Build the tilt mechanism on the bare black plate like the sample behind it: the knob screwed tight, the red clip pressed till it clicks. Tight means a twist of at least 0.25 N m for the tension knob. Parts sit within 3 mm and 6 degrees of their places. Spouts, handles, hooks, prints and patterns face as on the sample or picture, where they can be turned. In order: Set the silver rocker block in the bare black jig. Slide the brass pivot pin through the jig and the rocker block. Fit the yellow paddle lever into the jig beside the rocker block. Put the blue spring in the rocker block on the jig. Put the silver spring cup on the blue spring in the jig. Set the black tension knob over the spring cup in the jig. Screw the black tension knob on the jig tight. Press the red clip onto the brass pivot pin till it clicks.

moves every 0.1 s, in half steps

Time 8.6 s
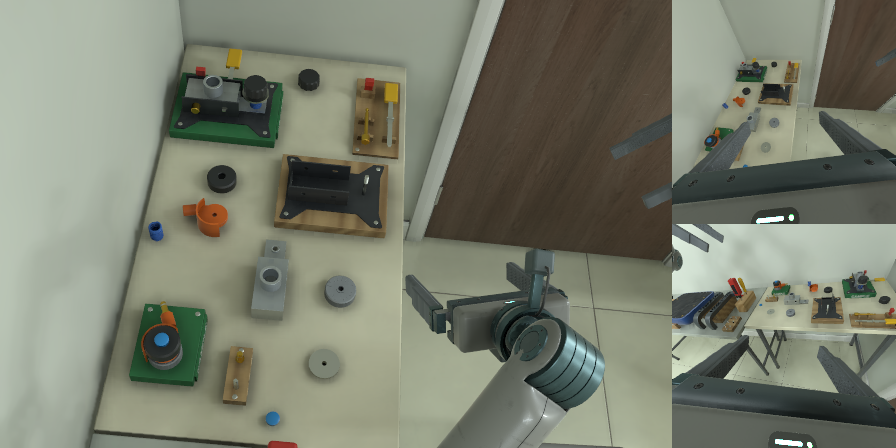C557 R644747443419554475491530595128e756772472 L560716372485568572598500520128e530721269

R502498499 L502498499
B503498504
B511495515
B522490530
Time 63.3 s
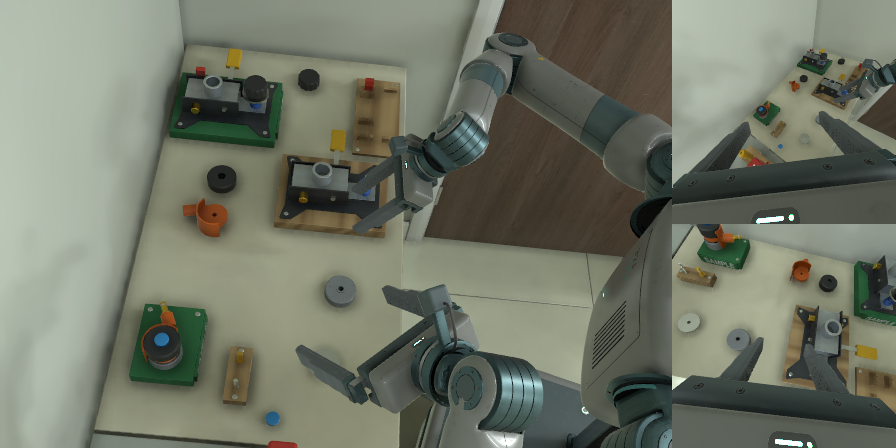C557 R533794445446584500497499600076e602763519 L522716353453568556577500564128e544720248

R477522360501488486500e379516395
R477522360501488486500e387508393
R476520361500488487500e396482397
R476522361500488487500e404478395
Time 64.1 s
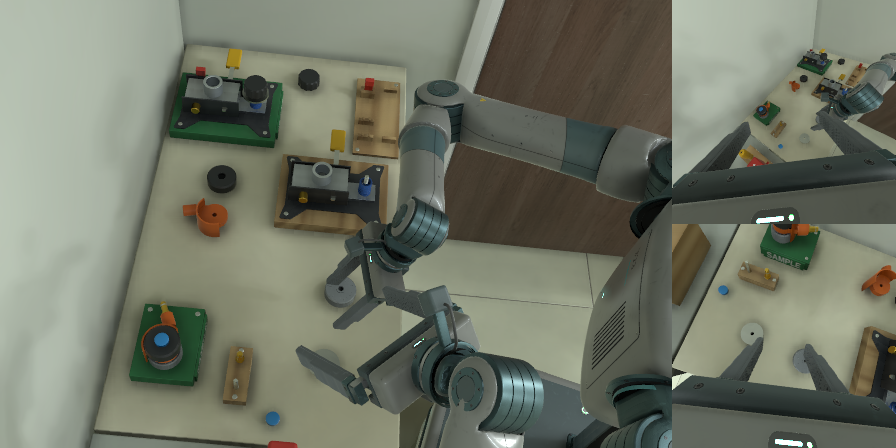C557 R524802400461592495484499599076e569762483 L522716353453568556577500564128e544720248

R480524379499490490500
R487526412499492493500
R495530447
R498524476499498498500
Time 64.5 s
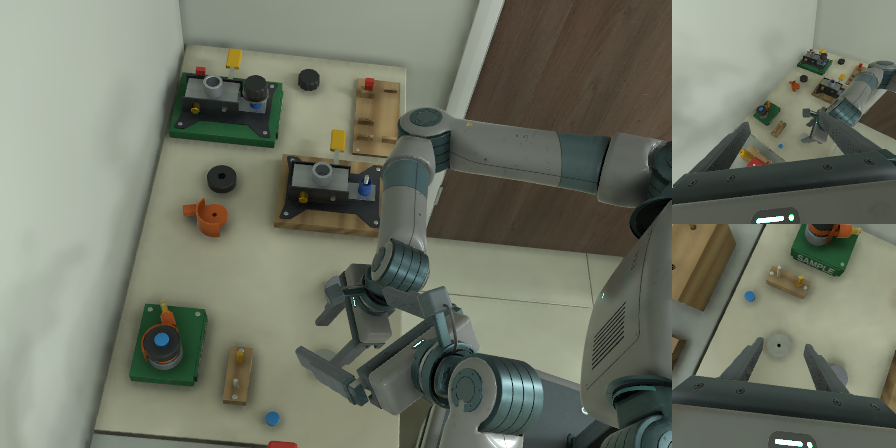C557 R521806384466594493479499598076e563764468 L522716353453568556577500564128e544720249

R501514492
R500506497
hold
hold
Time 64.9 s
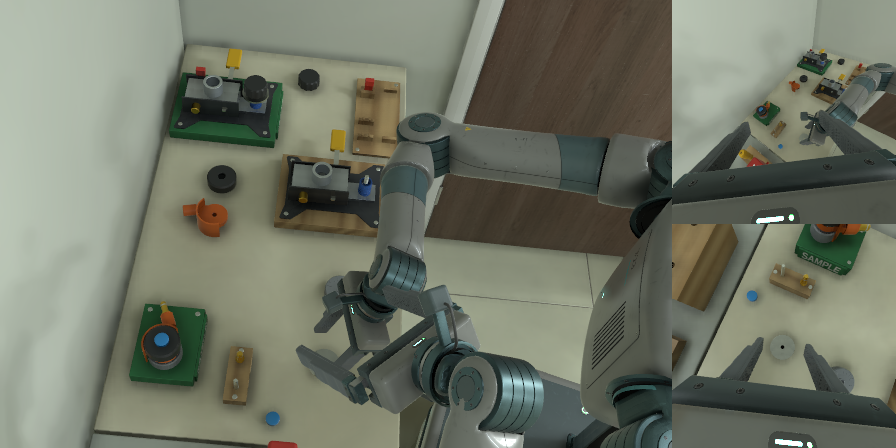C557 R521808382467594493479500598076e563765467 L522716353453568556577500564128e544720248

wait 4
R503498503
R504498505
hold
hold
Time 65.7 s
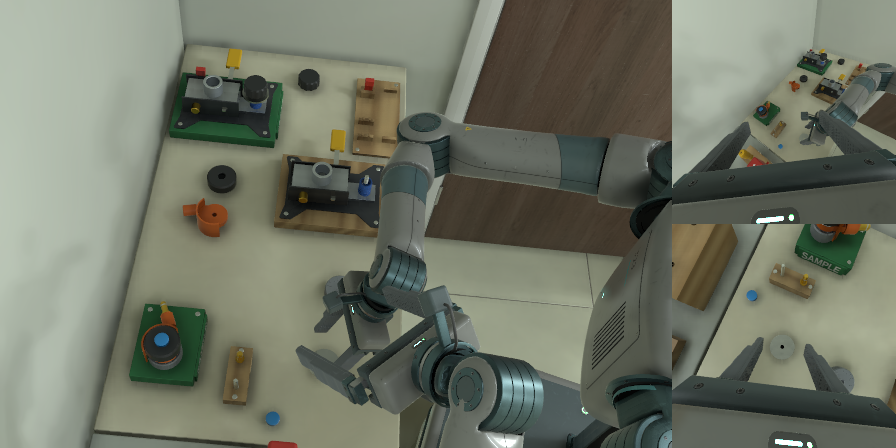C557 R521808383467594493479500598076e563765468 L522716353453568556577500564128e544720248

hold
hold
R503510500
R500524500
R500544500
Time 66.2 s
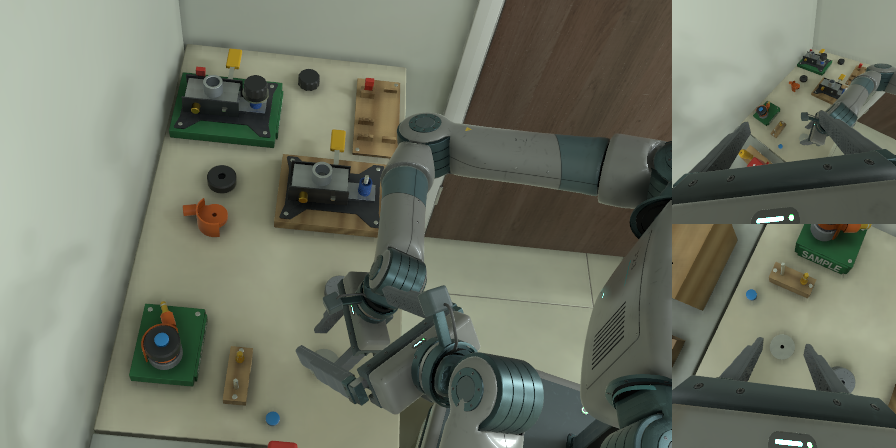C557 R521810383467594493479500598076e563766468 L522716353453568556577500564128e544720248

R500554500
R501554502
R503546500
R503530500
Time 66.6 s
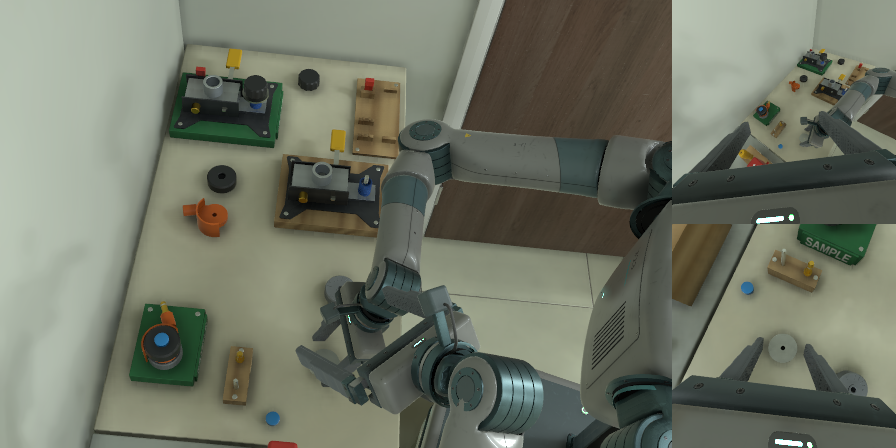C557 R521819382467594493479500598076e565771468 L522716353453568556577500564128e544720248

hold
hold
hold
R501498502500500500460
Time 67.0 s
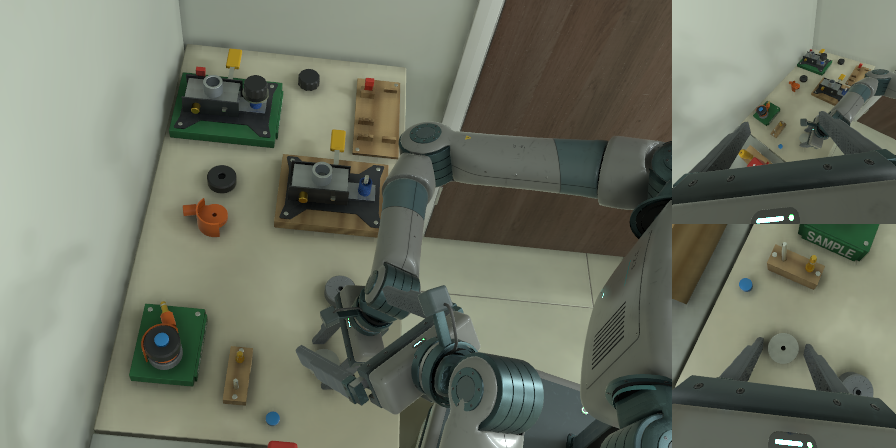C557 R521821382467594493479500598076e566772468 L522716353453568556577500564128e544720248

R501498502500500500460
R501498502500500500460
R503498500500500500490
R503498500500500500490
R503498500500500500490
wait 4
R501484502
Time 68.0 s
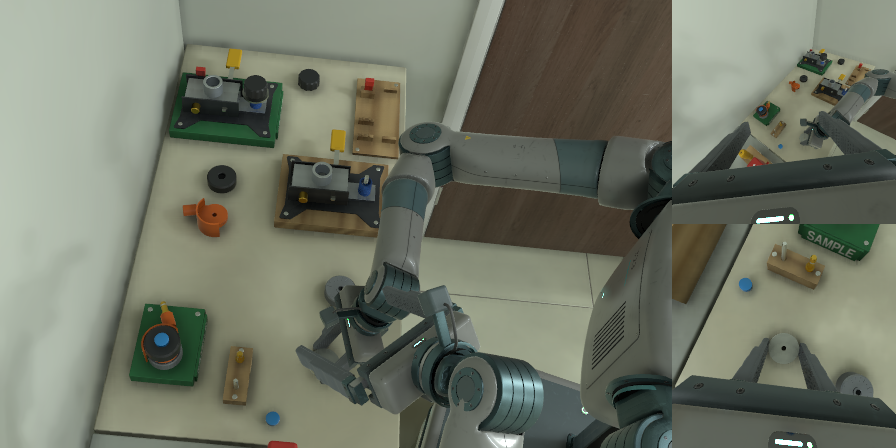C557 R521821382467594493479500598055e565772468 L522716353453568556577500564128e544720248

R501464502
R503434503
R505410512
R509400539500504500500
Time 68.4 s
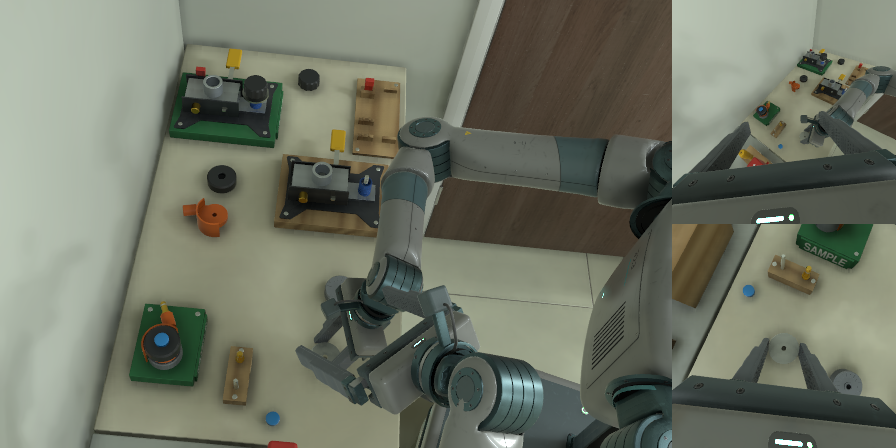C557 R521813383467594493479500598055e564768468 L522716353453568556577500564128e544720248

R516404572500506500500e504428561
R523428606500508500500e524428597
R527452629500510500500e543446618
R529470640500512500500e559468620
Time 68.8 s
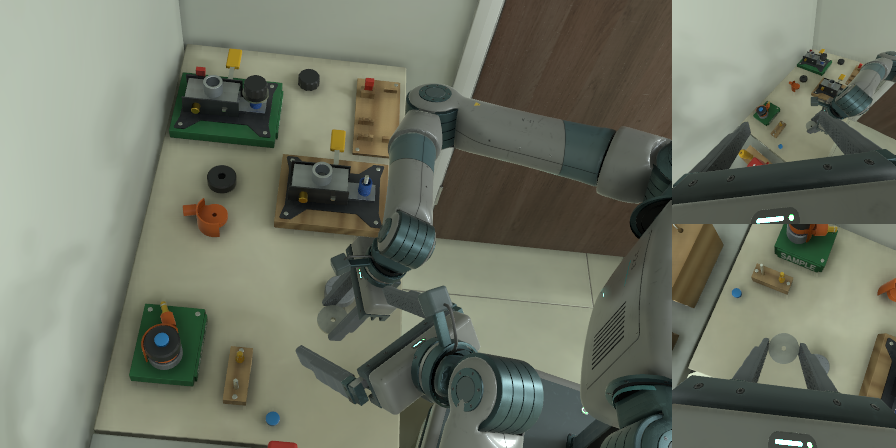C557 R524800397466594494483500599055e567757481 L522716353453568556577500564128e544720248

R530478642500512500500e569484617
R530480645502512499500e576486613
R530480645502512499500e583488608
R530480645502512499500e590486607
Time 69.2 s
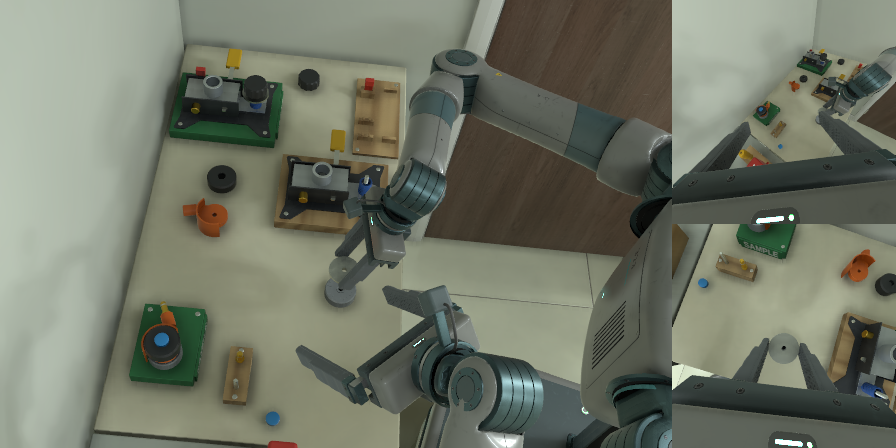C557 R528797420466594496490500599055e579754500 L522716353453568556577500564128e544720248

R531482643500512500500e597484604
R530482645500512500500
R531482646500512500500
R530484645500512500500
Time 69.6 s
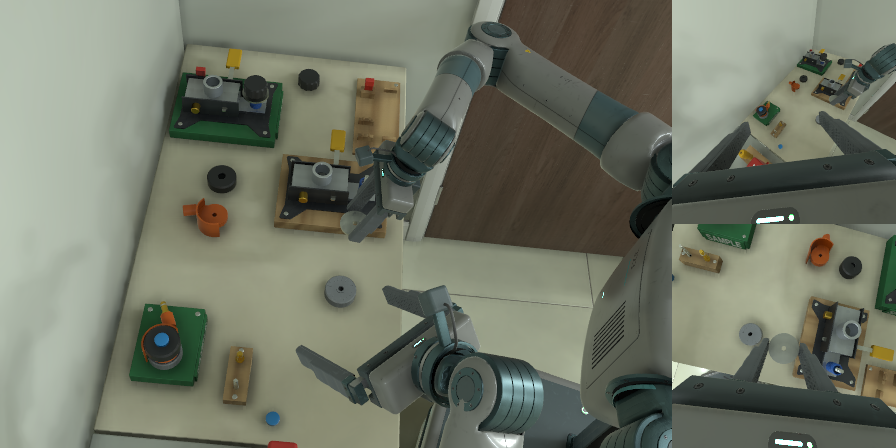C557 R533794444466594498496500600055e595752517 L522716353453568556577500564128e544721248

R531488643502512499500
R527492636502512499500
R524498623500512500500
R519508588
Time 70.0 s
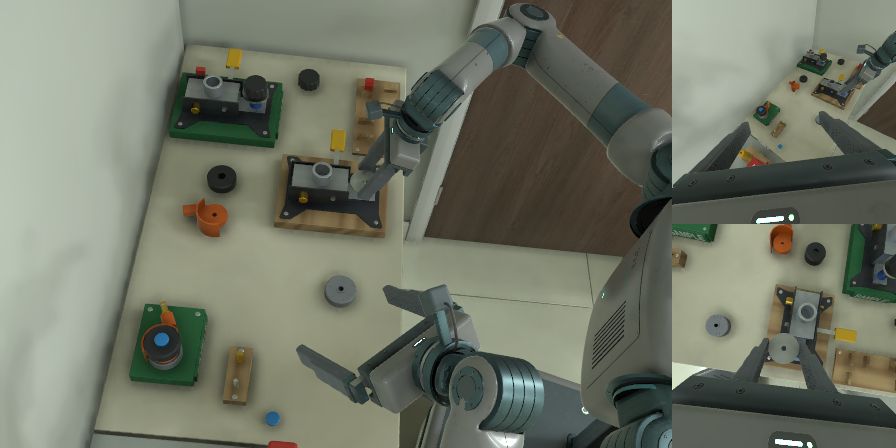C557 R537793466466594500503500600055e613750528 L522716353453568556577500564128e544721248

R512518555
R508520525
R503514510
hold
